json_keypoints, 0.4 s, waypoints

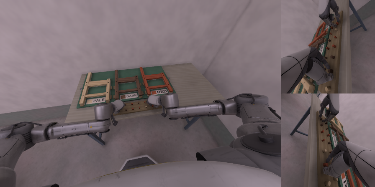R 507 -176 22, 25 -19 -95, 61 79 0, 8, tips 16 33 135, 17 68 136, 7 47 80, -11 44 71. L 507 84 22, 24 21 -95, -67 75 0, 8, tips 16 -34 134, 17 -68 135, 7 -47 80, -11 -43 71. Base. Camera 131 -14 638, 63 -11 -77, -17 -98 0
{"right": {"points": [476.6, -152.8, 135.3, 498.1, -187.2, 21.5, 515.1, -165.0, 21.5], "thumb": [15.7, 33.3, 134.6], "index": [16.8, 67.7, 135.9], "middle": [6.9, 47.0, 80.2], "ring": [-10.8, 43.7, 71.4]}, "left": {"points": [478.0, 58.0, 135.4, 497.6, 93.8, 21.7, 515.9, 73.2, 21.7], "thumb": [15.8, -33.7, 134.4], "index": [16.6, -67.7, 135.5], "middle": [6.8, -47.3, 79.9], "ring": [-10.7, -43.4, 71.4]}, "base": [0.0, 0.0, 0.000]}

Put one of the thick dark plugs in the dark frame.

{"right": {"points": [477.5, -153.1, 135.5, 501.3, -184.4, 21.7, 513.5, -168.5, 21.6], "thumb": [17.0, 40.6, 134.6], "index": [18.0, 58.2, 136.1], "middle": [6.9, 47.0, 80.3], "ring": [-10.8, 43.7, 71.8]}, "left": {"points": [478.7, 56.8, 136.6, 500.9, 89.7, 22.9, 514.2, 74.7, 22.9], "thumb": [17.3, -41.3, 134.4], "index": [17.9, -59.9, 135.5], "middle": [6.7, -47.1, 79.1], "ring": [-10.8, -43.5, 72.0]}, "base": [0.1, 0.0, 0.000]}
